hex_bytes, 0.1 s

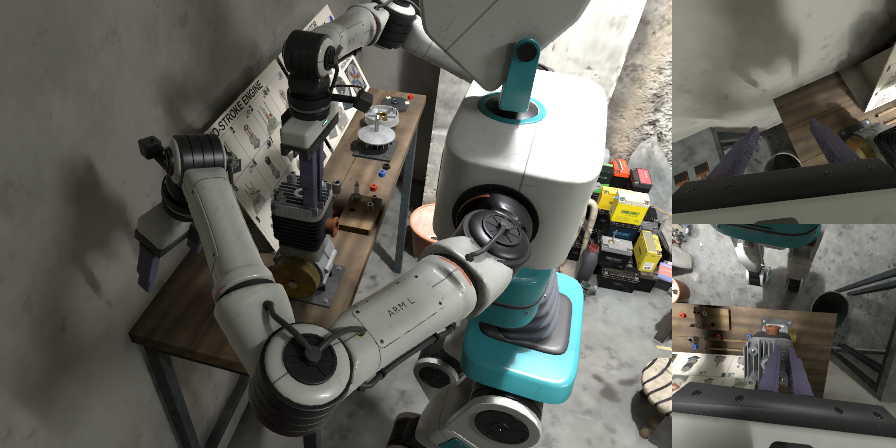R -41 570 745, -1 100 0, -37 0 -93, 12. L -261 595 603, -35 91 23, 54 0 84, 93. Base. Camera 824, 0 65 76, 100 0 0

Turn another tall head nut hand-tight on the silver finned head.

8047FF801803801A9FFFF800800800800800800466800800800
